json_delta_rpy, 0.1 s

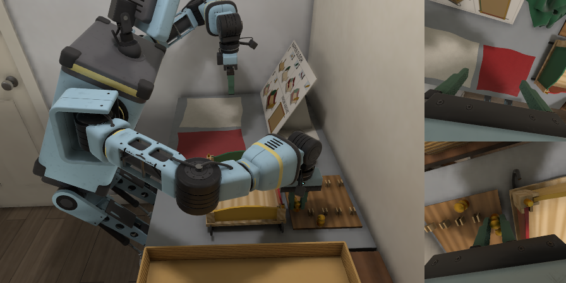R 605 -290 806, 0 0 -100, -100 1 0, 21. L 437 130 1010, -1 1 -100, -1 -100 -1, 110. Base. Camera 408 -961 1527, -4 81 -58, 100 0 -7

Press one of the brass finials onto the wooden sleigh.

{"right": {"position": {"x": -2.9, "y": 2.0, "z": 16.9}, "grip": 0.00}}
